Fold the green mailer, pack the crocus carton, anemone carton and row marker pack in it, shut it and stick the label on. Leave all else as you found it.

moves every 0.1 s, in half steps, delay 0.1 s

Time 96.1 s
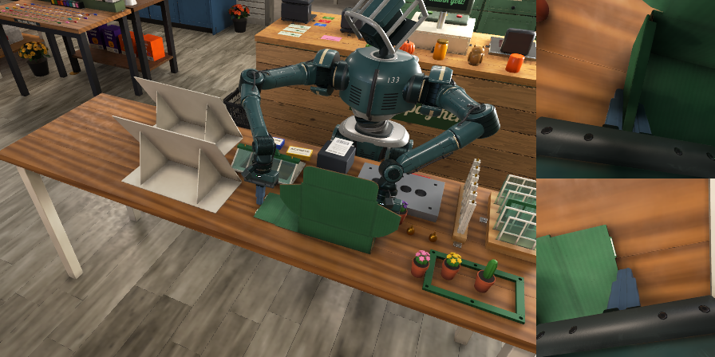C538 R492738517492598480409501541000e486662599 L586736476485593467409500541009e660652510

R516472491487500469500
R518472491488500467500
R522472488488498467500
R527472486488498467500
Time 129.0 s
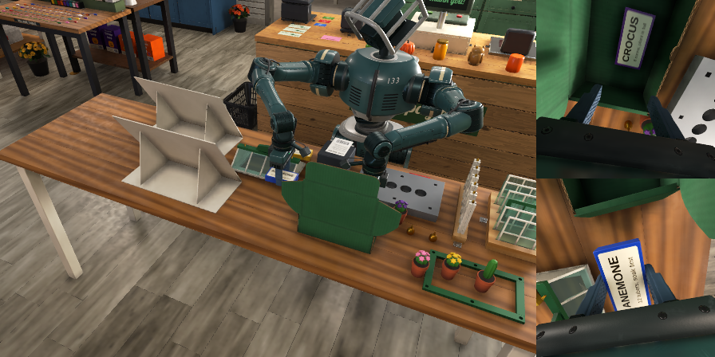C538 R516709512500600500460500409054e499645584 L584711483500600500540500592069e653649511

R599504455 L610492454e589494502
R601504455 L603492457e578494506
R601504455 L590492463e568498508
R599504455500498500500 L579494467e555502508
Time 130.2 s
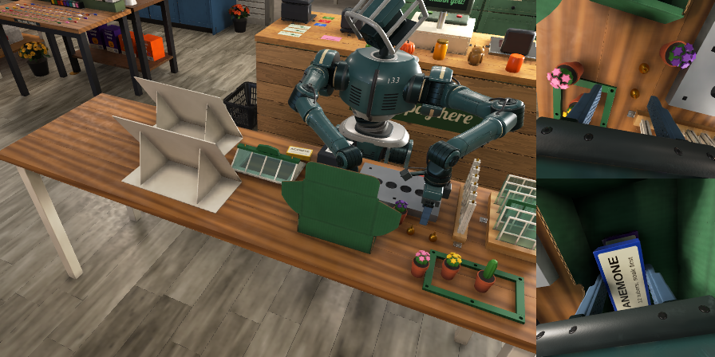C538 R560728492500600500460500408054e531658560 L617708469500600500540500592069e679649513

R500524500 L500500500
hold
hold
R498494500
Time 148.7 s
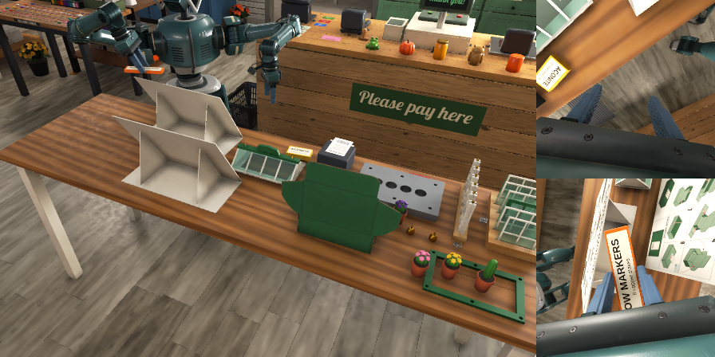C538 R388651607539592501501501400034e316632654 L503697637500600500471500596069e528644708

R517496519501456496500
hold
hold
hold
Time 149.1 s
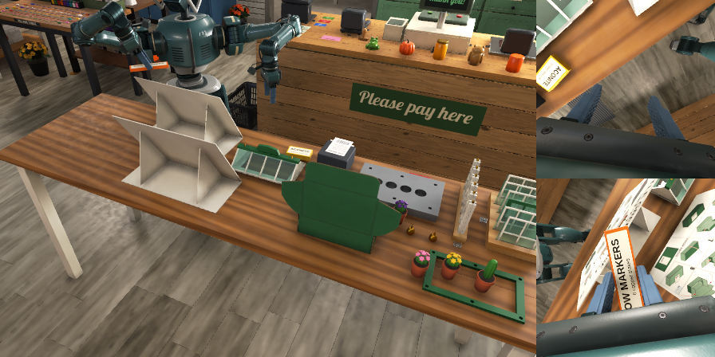C538 R391650611539591511527500404034e320633651 L503697637500600500471500596069e528644708

hold
B501502499
B502503499
B502505498
B503506498
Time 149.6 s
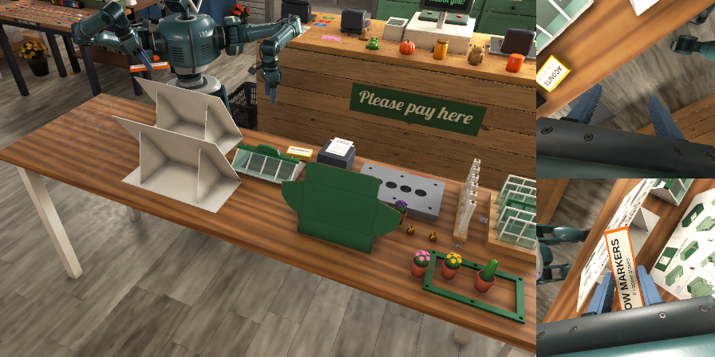C538 R391650611539591511527500404034e321633651 L504697637500600500471500596069e529644708

B504508497
B505509496
B505511495
B506513495
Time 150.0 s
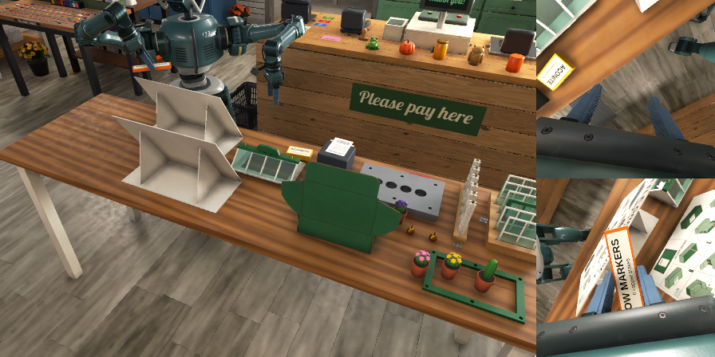C538 R394650610539591511525500403034e324633651 L507697635500600500473500596069e534644705

B507514494
B508515494
B508517493
B509519493
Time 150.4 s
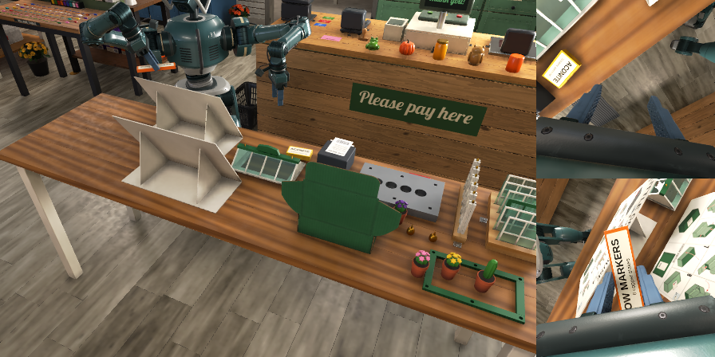C538 R398650609539591510524500403034e329633651 L512697632500600500474500597069e538644703

B510520492
B511521491
B511522490
B512524490
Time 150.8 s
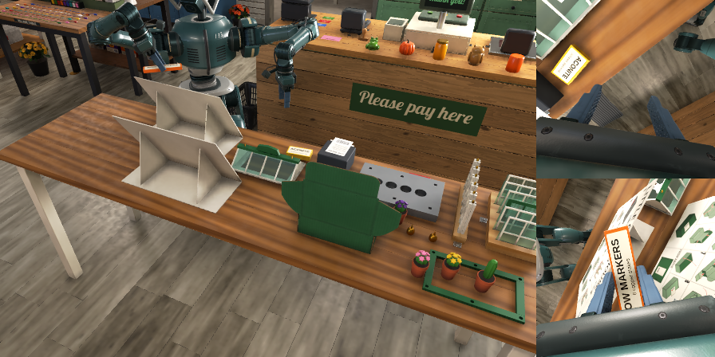C538 R405650607540591509521500402034e336633652 L519697627500600500477500597069e547644698

B513525490
B513527490
B514528489
B514529488
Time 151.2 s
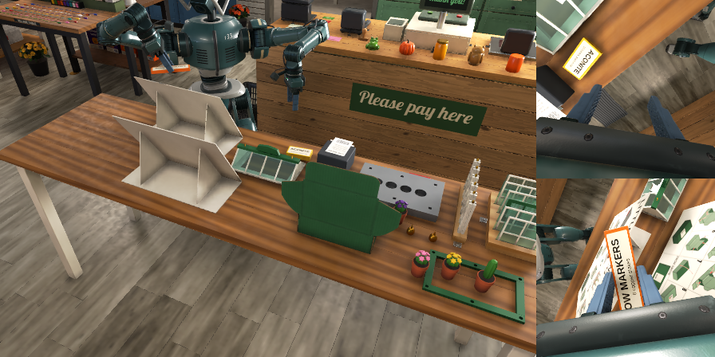C538 R414650605540591508518500402034e348633651 L529697621500600500480500598069e560644689

B515530487
B516531487
B516532487
B516533487
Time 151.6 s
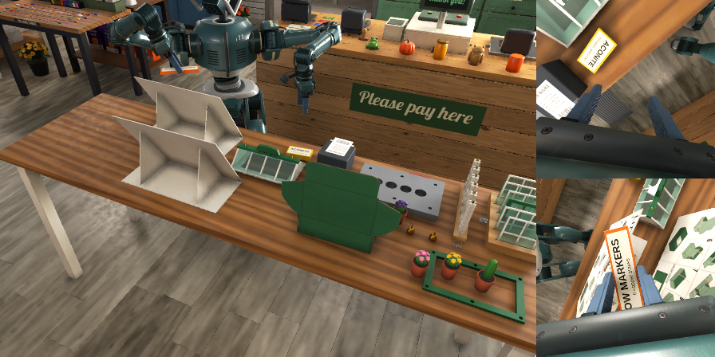C538 R423650601540591506514500401034e359633651 L539697613500600500484500599069e573644680

B517533486
B518534486
B518535486
B518537485
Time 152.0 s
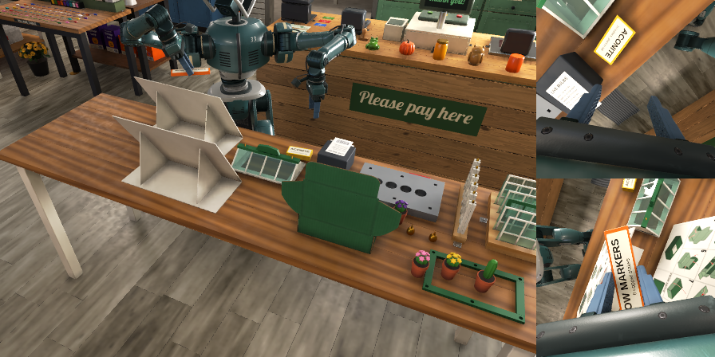C538 R432650598540591505510500401034e368633650 L548697605500600500488500599069e583644672

B519538485
B519538485
B519538484
B520538484
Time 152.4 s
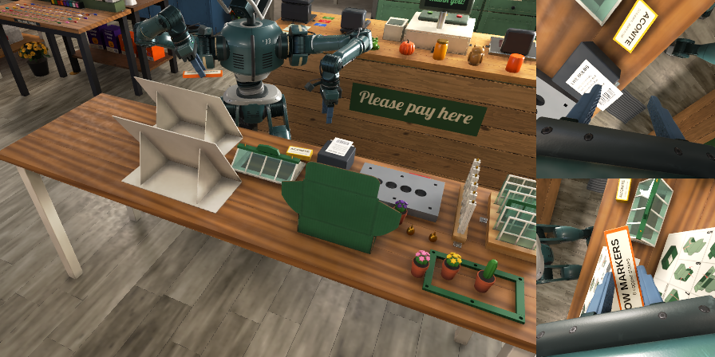C538 R444650593541591503506500400034e382633648 L560697595500600500492500600069e598644661

B520539484
B520540484
B520540483
B521540483
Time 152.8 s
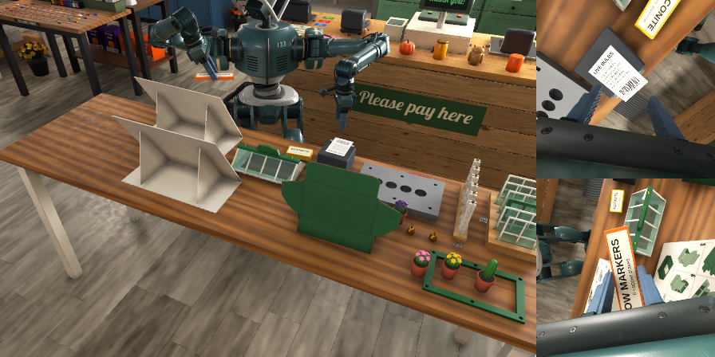C538 R457650587541591500500500400034e400633644 L573697582500600500498500600069e616644644

B521540483
B521541484
B520541484
B520541483
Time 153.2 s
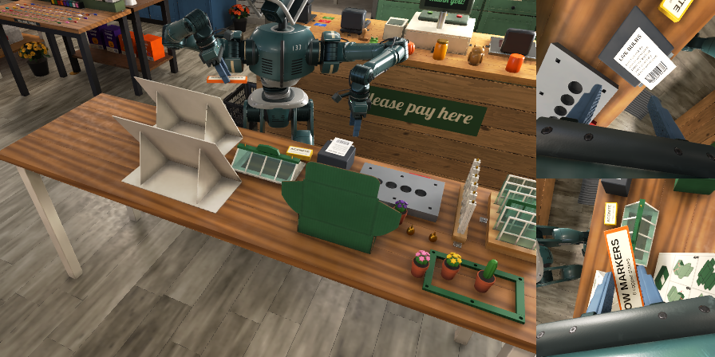C538 R467650581541591499496500400034e411633642 L582697571500600500502500600069e626644633

B521541483
B521541483
B521540483
B521540483
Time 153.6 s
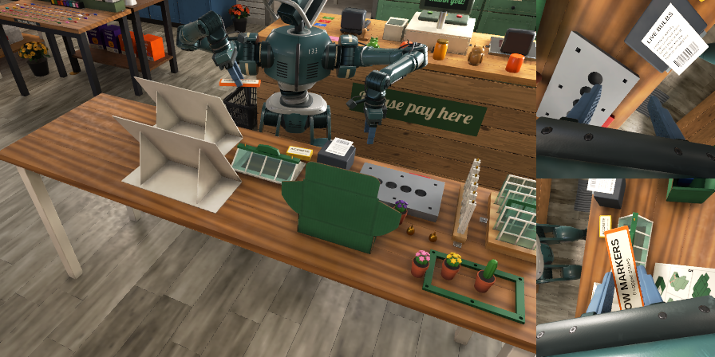C538 R478650574540591497491500400034e425633637 L593697558500600500507500600069e640644618

B520540484
B520540484
B520540484
B520539484
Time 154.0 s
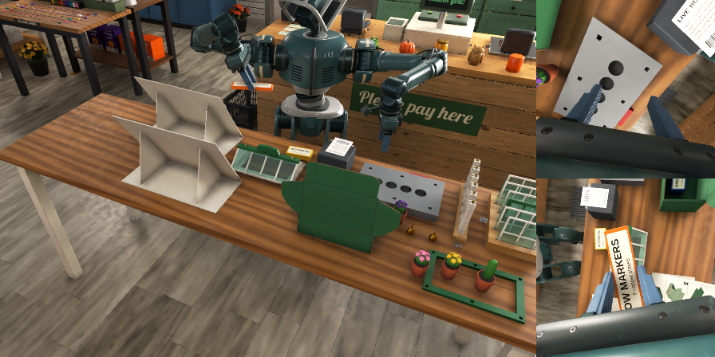C538 R489650567540591495486500401034e439633633 L603697545500600500512500599069e653644602

B519539484
B519538484
B519538485
B519537485
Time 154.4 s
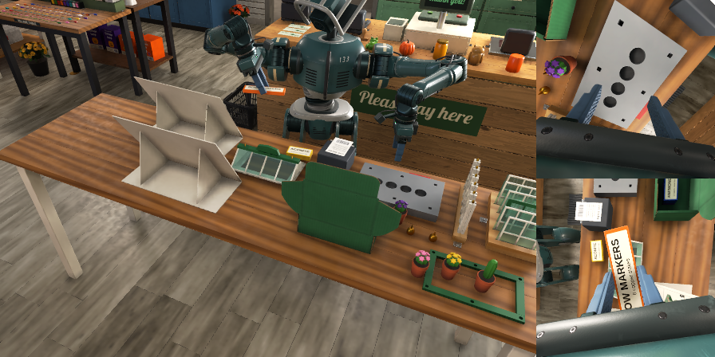C538 R499650559540591493481500402034e453633627 L612697532500600500517500599069e665644586

B519536485
B518535485
B517534486
B517534486
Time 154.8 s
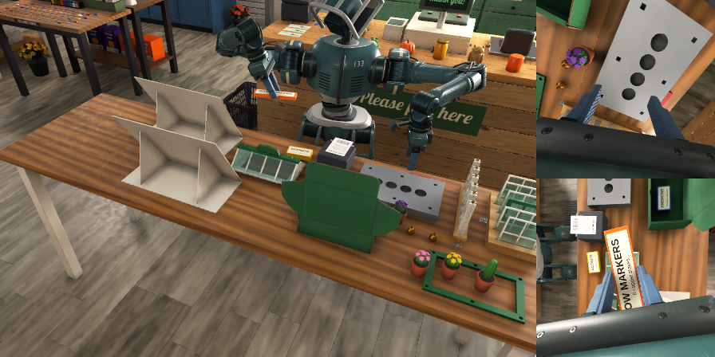C538 R509650550540591491476500403034e468633620 L620697518500600500522500598069e677644567

B517533487
B516532487
B515531488
B515529488
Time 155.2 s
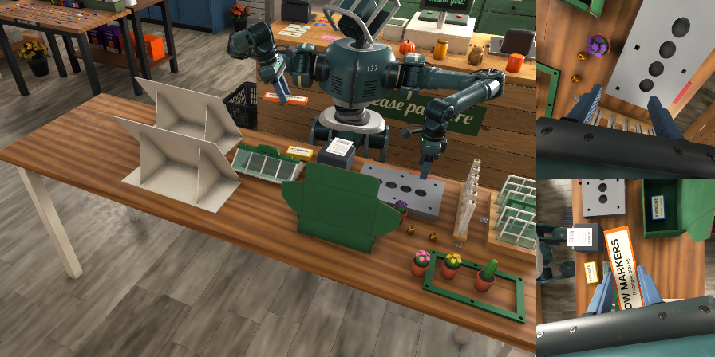C538 R516650544539591489473500404034e476633616 L626697508500600500525500597069e683644557

B514528488
B514527488
B513526489
B512525490
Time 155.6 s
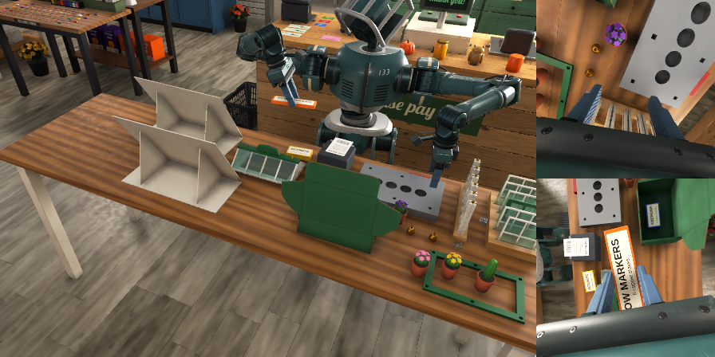C538 R522650538539591488469500405034e485633611 L631697498500600500529500596069e690644544

B512524491
B511523491
B510521491
B510519492
